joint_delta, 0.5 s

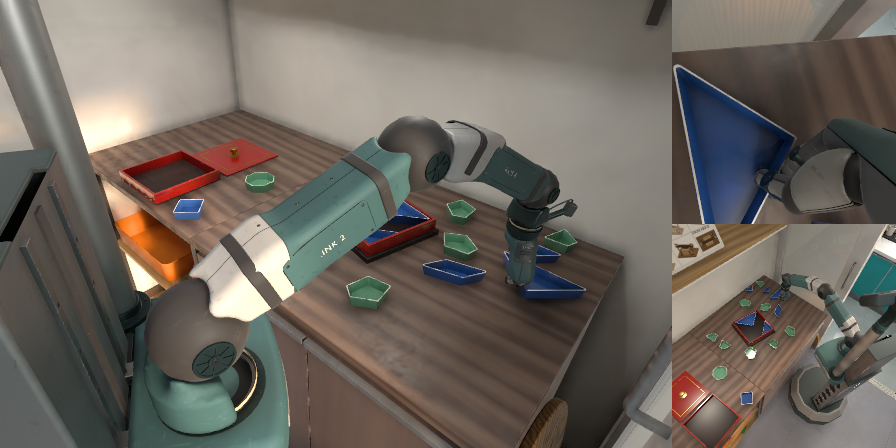R joints -15 59 61 60 133, 702 187 27, 28 53 -80, -38 -71 -60, 0, tips 36 52 120, 21 50 122, 5 41 64. Torso joints 543. Base. Camera 97 -377 640, 27 79 -56, 95 -32 1

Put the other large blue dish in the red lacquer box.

R446399560540426500t492509497i499492496m500500500 B500500500
